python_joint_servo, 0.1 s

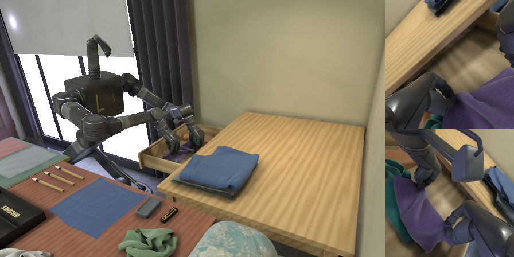R joints 91 17 -93 93 -124 73 -113, 530 21 749, -16 -4 -99, 95 25 -17, 1, tips 19 37 124, 22 54 127, 9 52 126, -13 47 122, -28 49 109. L joints 53 27 -39 92 33 -90 34, 570 177 708, -23 0 -97, -97 3 23, 0, tips 16 -43 122, 21 -58 126, 5 -55 125, -12 -51 121, -27 -53 109. Torso joints 173. Base. Camera 1313 -963 1413, -50 77 -40, 85 52 -7
right.servo_j([1.591, 0.299, -1.624, 1.627, -2.168, 1.271, -1.972])
right.gripper.move(0.001)
right.move_thumb(0.019, 0.037, 0.124)
right.move_index(0.022, 0.054, 0.127)
right.move_middle(0.009, 0.052, 0.126)
right.move_ring(-0.013, 0.047, 0.122)
right.move_little(-0.028, 0.049, 0.109)
left.servo_j([0.919, 0.467, -0.678, 1.608, 0.571, -1.570, 0.586])
left.gripper.move(0.000)
left.move_thumb(0.016, -0.043, 0.122)
left.move_index(0.021, -0.058, 0.126)
left.move_middle(0.005, -0.055, 0.125)
left.move_ring(-0.012, -0.051, 0.121)
left.move_little(-0.027, -0.053, 0.109)
torso.move(0.173)
base.move(0.000, 0.000, 0.000)

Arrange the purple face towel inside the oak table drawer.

right.servo_j([1.595, 0.303, -1.622, 1.633, -2.161, 1.268, -1.985])
right.gripper.move(0.000)
right.move_thumb(0.022, 0.078, 0.100)
right.move_index(0.018, 0.027, 0.112)
right.move_middle(0.005, 0.039, 0.119)
left.servo_j([0.908, 0.482, -0.666, 1.667, 0.537, -1.602, 0.652])
left.move_thumb(0.021, -0.078, 0.101)
left.move_index(0.020, -0.033, 0.114)
left.move_middle(0.005, -0.044, 0.119)
left.move_ring(-0.012, -0.050, 0.122)
left.move_little(-0.027, -0.052, 0.110)
